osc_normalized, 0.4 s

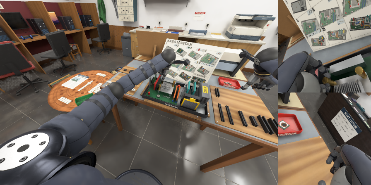R 747 -343 921, 0 1 -100, 56 -83 0, 25, tips 17 19 106, 16 75 108, 6 44 74, -10 40 66, -21 39 60. L 697 124 889, 1 1 -100, -96 -28 -1, 1, tips 10 -35 124, 21 -58 126, 7 -45 69, -10 -42 62, -21 -41 56. Base. Camera 125 36 1263, 66 32 -68, 44 -90 0

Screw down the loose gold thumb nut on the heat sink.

[0.000, 0.000, 0.000, 0.000, 0.000, 0.000, 0.47, 0.000, 0.000, 0.000, 0.000, 0.000, 0.000, 0.000, 0.000, 0.000, 0.000, 0.000, 0.000, 0.000, 0.000, 0.000, 0.000, 0.000, 0.000, 0.000, 0.000, 0.000, 1.00, -0.063, 0.082, 0.024, 0.043, -0.082, 0.028, 0.000, 0.000, 0.000, 0.000, 0.000, 0.000, 0.000, 0.000, 0.000, 0.000, 0.000, 0.000]
